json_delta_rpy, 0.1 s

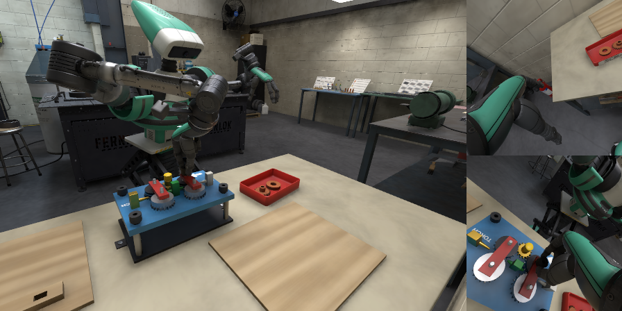R 440 -325 138, 0 0 -100, -95 32 0, 8, tips 15 31 124, 15 63 126, 6 44 65, -10 41 58, -21 39 52. L 379 228 252, 1 0 -100, -100 0 -1, 96, tips 15 12 123, 21 -106 124, 4 -106 125, -13 -107 122, -28 -104 102. Base. Camera 822 -707 383, -49 79 -36, 84 54 3

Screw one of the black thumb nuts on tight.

{"right": {"position": {"x": -0.4, "y": 0.6, "z": 0.5}, "rotation": {"roll": -0.2, "pitch": 0.3, "yaw": -11.2}, "grip": 0.00}}
